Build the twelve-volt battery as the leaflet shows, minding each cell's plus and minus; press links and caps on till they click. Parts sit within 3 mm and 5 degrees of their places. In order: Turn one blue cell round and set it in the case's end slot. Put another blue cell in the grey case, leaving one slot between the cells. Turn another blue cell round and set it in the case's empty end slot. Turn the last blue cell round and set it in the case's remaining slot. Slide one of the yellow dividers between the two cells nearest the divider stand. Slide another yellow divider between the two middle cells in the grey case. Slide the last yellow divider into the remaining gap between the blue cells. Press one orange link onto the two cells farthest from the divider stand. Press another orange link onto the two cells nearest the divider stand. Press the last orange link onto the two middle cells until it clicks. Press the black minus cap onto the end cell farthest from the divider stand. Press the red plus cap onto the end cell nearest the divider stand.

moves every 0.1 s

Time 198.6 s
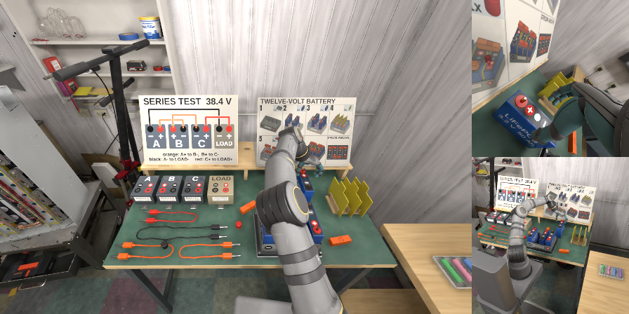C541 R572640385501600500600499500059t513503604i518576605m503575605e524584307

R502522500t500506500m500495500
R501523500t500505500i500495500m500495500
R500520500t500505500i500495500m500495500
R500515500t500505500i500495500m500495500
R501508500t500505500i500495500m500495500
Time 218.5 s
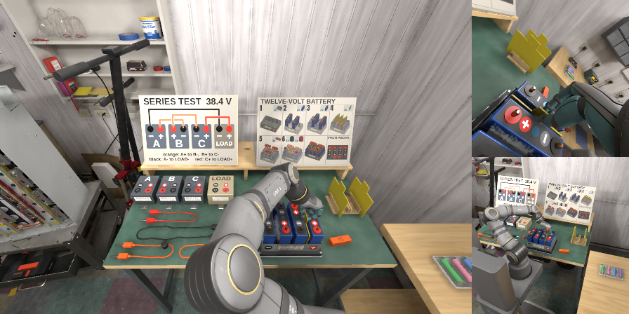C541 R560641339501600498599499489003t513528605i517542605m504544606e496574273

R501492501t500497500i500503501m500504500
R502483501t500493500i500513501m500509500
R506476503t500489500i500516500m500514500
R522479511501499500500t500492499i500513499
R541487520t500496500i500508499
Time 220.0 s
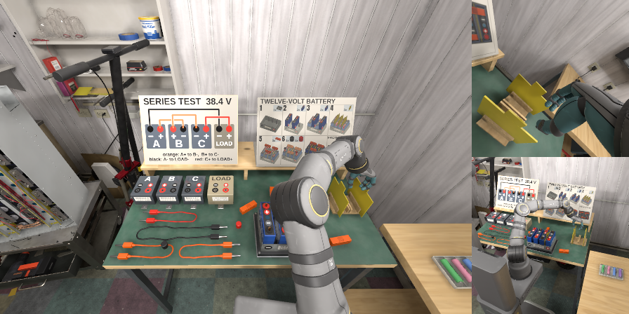C541 R612633365500600499600500498028t513519604i517559606m504560606e533578306

R546501522
R533502516501498500500
R519502509
R508501505
hold
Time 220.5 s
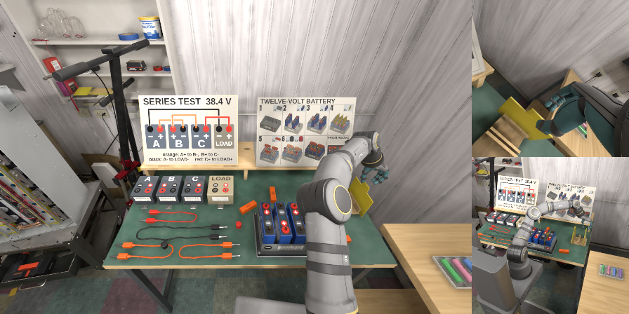C541 R625634371500600500600500500028t513519604i517559606m504560606e546584311

hold
hold
R501505500t500502501i500496500m499497500
R502511500t500505501i500493500m499494500
R502517500t500505500
R501519500t500506500i500493500m500494500
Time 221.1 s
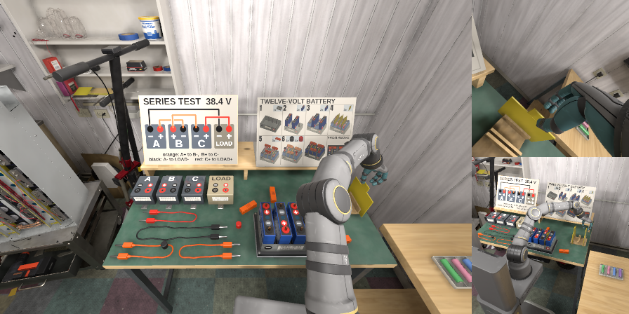C541 R626637372500600500600500500020t513522605i517554606m503555606e546585311

R500516500t500506500i500493500m500494500
R500512500i500493500m500494500
Rt499505500i500493500m500494500
R501503500t499506499i500493499m500494499
Rt500506499m500494499
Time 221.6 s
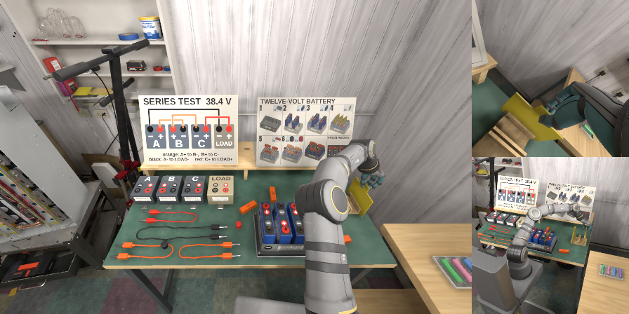C541 R626642372500600500600500500004t513529605i517545606m503547606e546587312

Rt500506500m500495500
Rt500503499i500497499m501500500
Rt501507498i500494498m501499499
Rt501507497
Rt501508497i499492497m500497498
Rm500497499
hold
R500495500
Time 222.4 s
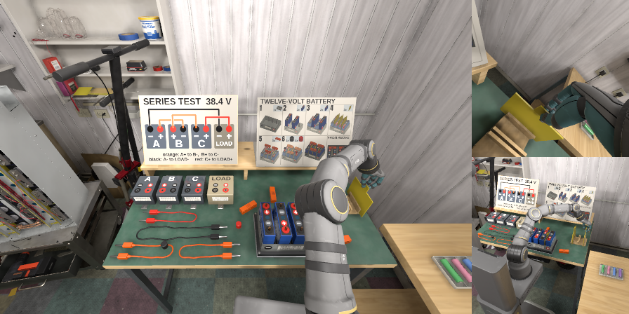C541 R626642372500600500600500500000t513531604i517543606m504544605e546587312

R500486500
R500472500
R500456499
R495444497
R486436493
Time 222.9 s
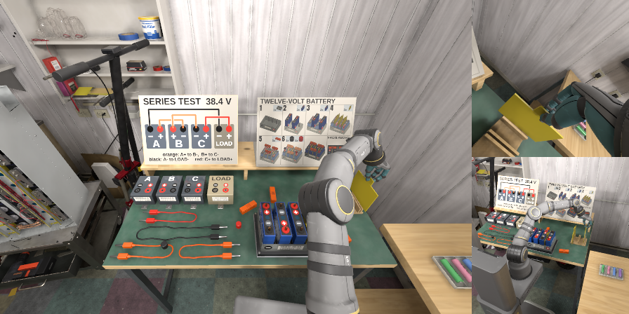C541 R626630371500600500600500500000t513531604i517542605m504544605e547583310

R473437488e481474484
R459445483
R447457478
R439468475
R435479473
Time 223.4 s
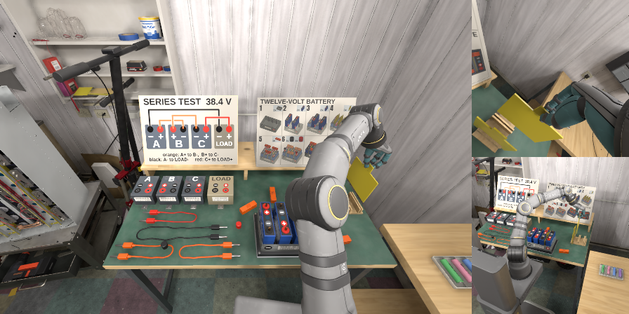C541 R609608365500600501600500501000t513531604i517542605m504544605e534571300

R433487471
R432493471i500494498
R432497471e458488454
R432499471
R431501471
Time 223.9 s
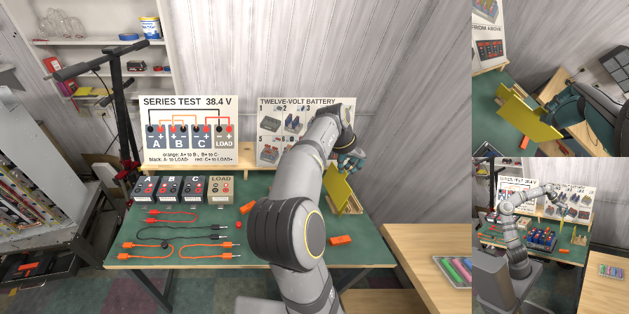C541 R581604353500600501600500501000t513531604i518542605m504544605e516563282

R431501471
R431501471
R434505473
R440512475
R454520481
